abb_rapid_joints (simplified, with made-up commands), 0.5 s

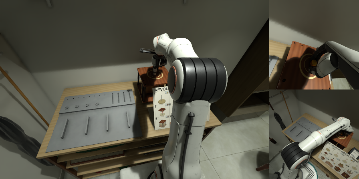R joints 13 17 87 -23 47 5, 723 -159 1080, -2 -1 -100, 91 -41 -1, 31, tips 21 41 177, 34 93 178, 9 93 178, -14 57 94, -30 56 84. Torso joints 495. Base. Camera 24 140 1568, 72 -14 -67, -19 -98 0
MoveAbsJ [12.9,17.4,87.5,-23.3,46.6,4.9], v10, fine, tool0;
g_MoveTo 31.0;
Set_thumb [21.3,40.7,176.6];
Set_index [33.8,92.8,177.8];
Set_middle [9.2,93.2,177.8];
Set_ring [-13.9,57.3,93.8];
Set_little [-30.1,55.5,84.2];
Set_torso [494.7];
Set_base [0.0,0.0,0.0];

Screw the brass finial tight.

MoveAbsJ [20.2,20.3,83.5,8.2,51.7,-50.9], v300, fine, tool0;
g_MoveTo 30.6;
Set_thumb [20.7,41.1,176.6];
Set_middle [9.2,93.0,177.7];
Set_little [-30.5,55.7,83.9];
